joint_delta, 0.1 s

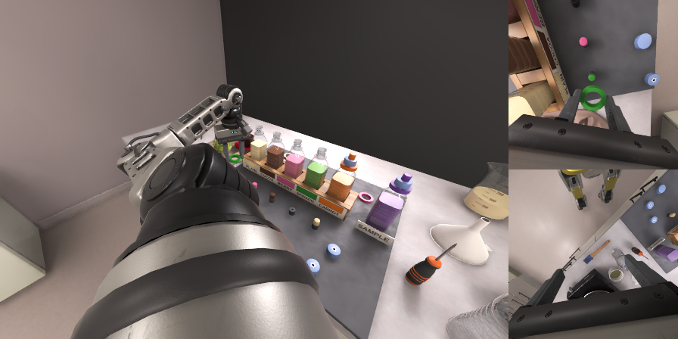R joints 137 26 -96 97 -47 100 -108, 340 -72 380, 0 0 -100, 0 100 0, 110. L joints -55 53 79 99 -109 110 -112, 147 623 117, 0 0 -100, -99 -12 0, 43. Torso joints 475. Base. Head 74 37. Camera 64 84 463, 22 77 -60, 96 -28 0

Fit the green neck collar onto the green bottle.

L528559508526532556670490 B500500500 E499500
